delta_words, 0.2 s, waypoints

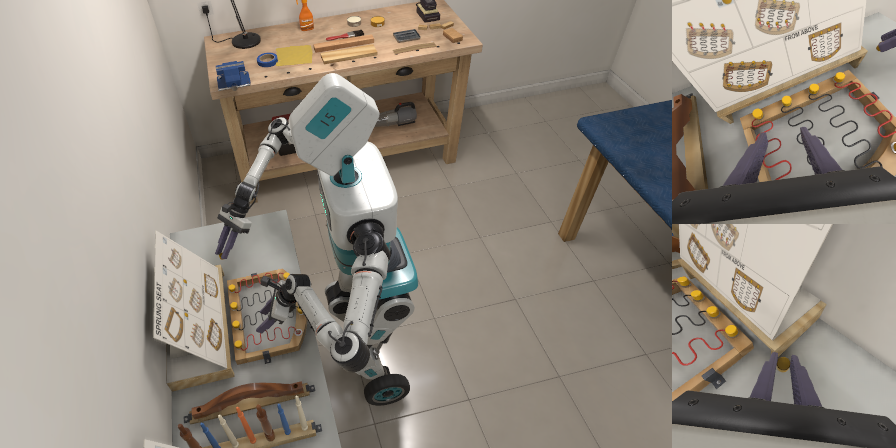R -521 1486 1236, -43 75 -51, -76 0 65, 24. L -330 1464 921, -56 83 5, 8 0 100, 60. Base. Camera 1568, -4 74 68, 100 6 0

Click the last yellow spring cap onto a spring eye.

R right 42 up 7 near 30 ccw 3 close 11 L right 11 up 4 near 49 ccw 2 tipleft 1 B500500500
